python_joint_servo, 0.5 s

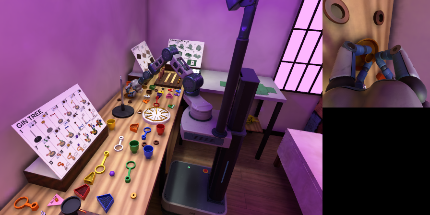R joints 60 -32 47 98 -19 -6 23, 703 -306 41, 71 1 -71, 51 -70 50, 21, tips 0 -30 155, 9 0 148, 0 11 148, -30 0 156. Torso joints 593. Base. Camera 90 1104 802, 18 -84 -51, -97 -24 4
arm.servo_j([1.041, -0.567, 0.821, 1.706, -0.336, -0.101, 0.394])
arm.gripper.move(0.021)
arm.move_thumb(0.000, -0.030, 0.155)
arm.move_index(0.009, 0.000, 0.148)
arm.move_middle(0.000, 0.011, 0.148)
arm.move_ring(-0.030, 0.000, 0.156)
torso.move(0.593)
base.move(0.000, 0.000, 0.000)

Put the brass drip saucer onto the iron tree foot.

arm.servo_j([1.041, -0.568, 0.787, 1.718, -0.334, -0.081, 0.402])
arm.gripper.move(0.006)
arm.move_thumb(0.000, -0.009, 0.146)
arm.move_index(0.001, 0.000, 0.143)
arm.move_middle(0.000, 0.001, 0.142)
arm.move_ring(0.002, 0.000, 0.139)
